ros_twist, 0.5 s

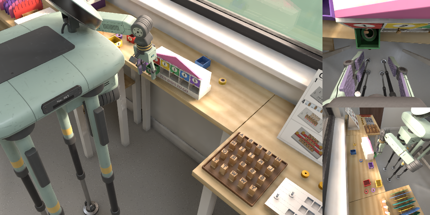R 483 13 970, 12 1 -99, 6 -100 0, 57. Base. Camera -265 -789 1862, 51 48 -71, 70 -71 2

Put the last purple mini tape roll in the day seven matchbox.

twist: {linear: {x: 0.080, y: -0.002, z: 0.000}, angular: {x: 0.00, y: 0.00, z: 0.00}}
gripper: {position: 0.057}
cmd_vel: {linear: {x: 0.000, y: 0.000}, angular: {z: 0.000}}
